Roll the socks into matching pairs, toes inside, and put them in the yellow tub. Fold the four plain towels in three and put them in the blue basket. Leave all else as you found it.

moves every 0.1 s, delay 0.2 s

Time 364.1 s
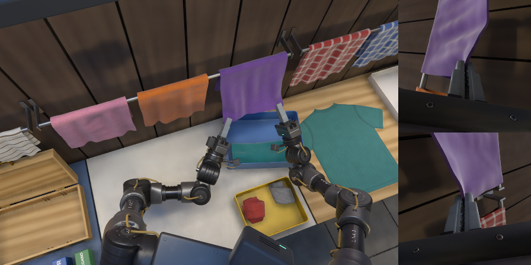C565 R575744392459447575517415450003e626746295 L529744376535457583483585550003e444773313

L500500500
hold
R500499500 L500498500
R500494500e500493500 L500494500e500492502
R500485500e500484500 L500486500e500483502
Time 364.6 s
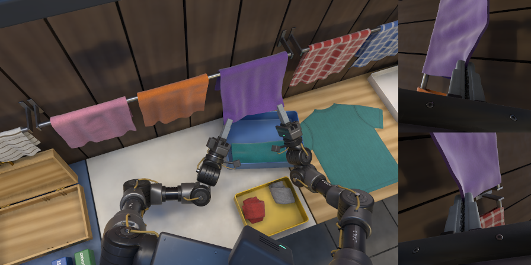C565 R575744391459447574517415449003e627746295 L529744376536458583483585550003e444773313

R500477500e501476500 L500477500e499477501
R499472499e504473500 L500472499e499476501
R499472499e504474500 L499472499e499477501
R500475500e502476500 L499476500e499477501
R500479500e500478500 L500478501e500478500
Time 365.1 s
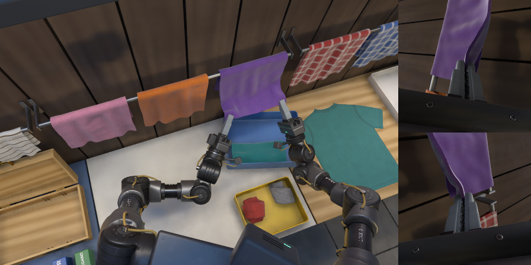C565 R575734391459447574517415449003e627738295 L529734376536458583483585550003e444765313

R500479500e500478500 L500478501e500478500
R500479500e500478500 L500479500e500478500
R500482500e498481499 L500482499e500479499
R500489500e496487499 L500490499e500484498
Le500493498
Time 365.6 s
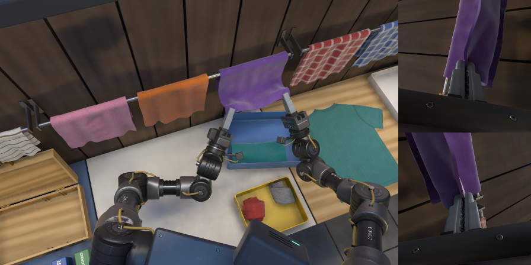C565 R575723391459447574517415449003e628725295 L529723376536458583483585550003e444752314

R500500500 L500500500
hold
hold
R500499500
hold
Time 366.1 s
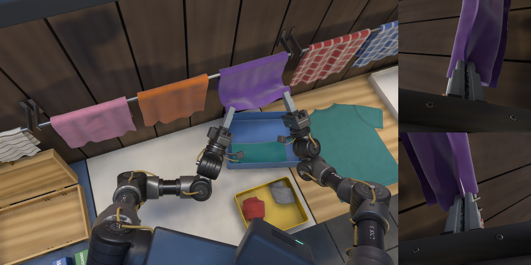C565 R575722391459447574517415449003e627724295 L529722376536458583483585550003e444750313

R500499498 L501499498
R502499495 L502500495499501501500
R505500490499500499500 L504500491498502501500
R507499484 L505500486498503502500
R507499480499499499500 L506499482498504502500
R508499477499500499500e522497483 L507499479498505502500
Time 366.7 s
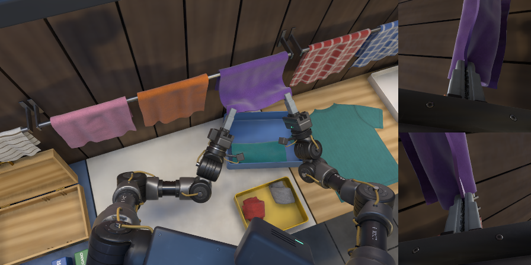C565 R576722388459448575516415450003e629723294 L530722373538459583483585549003e444751313

R510499476499500499500e524498479 L508499478497506502500
R511499474499500499500 L509499476497506502500
R511499473499499498500 L509499475497506502500
R511499472 L510499474498506502500
R511499472499500499500 L509499475498506502500
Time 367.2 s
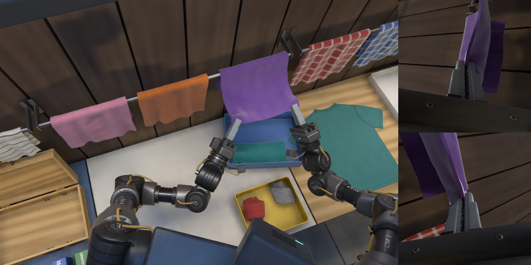C565 R581721377458450576515414452003e640721286 L534722362546465581484587547003e442752310

R510499474499500499500 L509499476498506502500
R509499476499500498500 L508499478499506501500e498501498
R508499478 L507499480499506501500
R507499482499500499500 L506499483499505501500
R505500486 L505499486499504501500
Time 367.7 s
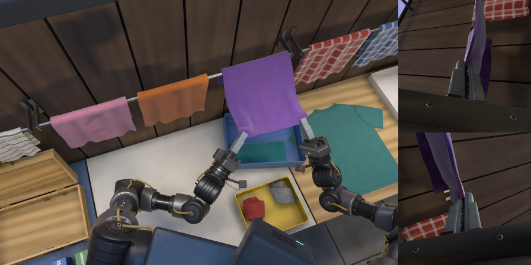C565 R586721363457453577513412454003e650718276 L538721350555469577486588546003e441754307

R504500491e506495495 L503499491
R502500495e502496500 L501500496
Re501497501
L500500500
hold
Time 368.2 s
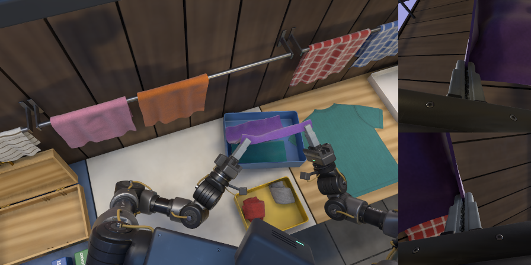C565 R588721358456454577512412454003e654715272 L540721345559470575487588545003e441754306

R500499500
hold
hold
hold
hold
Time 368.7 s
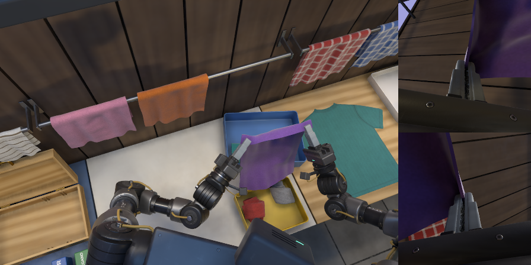C565 R588721358456454577512412454003e654715272 L540721345559470575487588545003e441754306

hold
hold
hold
hold
hold
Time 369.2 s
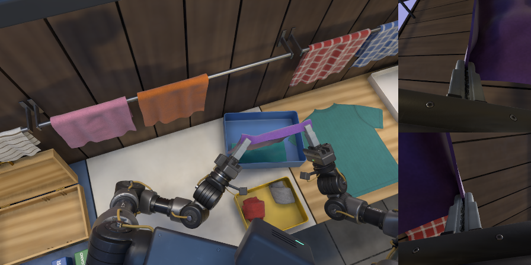C565 R588721358456454577512412454003e654715272 L540721345559470575487588545003e441754306

hold
hold
hold
hold
hold
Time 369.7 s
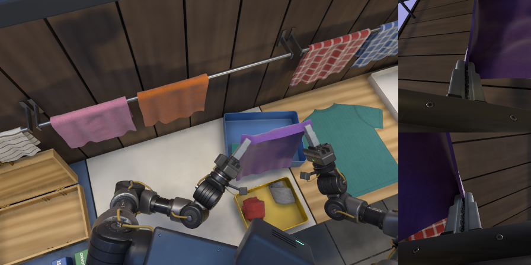C565 R588721358456454577512412454003e654715272 L540721345559470575487588545003e441754306

hold
hold
hold
hold
hold
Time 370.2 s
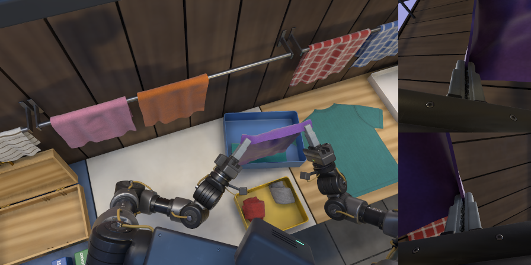C565 R588721358456454577512412454003e654715272 L540721345559470575487588545003e441754306

hold
hold
hold
hold
hold
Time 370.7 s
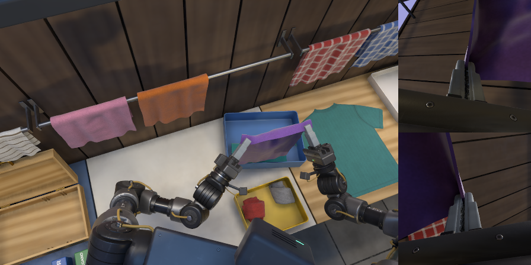C565 R588721358456454577512412454003e654715272 L540721345559470575487588545003e441754306

hold
hold
hold
hold
hold
